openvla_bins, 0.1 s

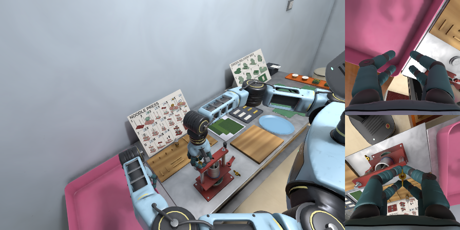R 116 197 682, 16 78 60, -95 29 -11, 0, tips 19 -6 130, 19 7 131, -19 6 130, -19 -7 130. L -108 321 705, 17 77 61, 49 -60 63, 28, tips 18 22 131, 19 -22 131, -19 -23 131, -19 23 131. Base. Camera 832, -17 -78 -61

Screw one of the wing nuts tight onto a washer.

128 128 128 128 128 128 0 128 128 128 128 128 128 128 128 128 128 128 128 128 128 128 128 128 128 65 128 128 128 128 128 128 128 128 128 128 128 128 128 128 128
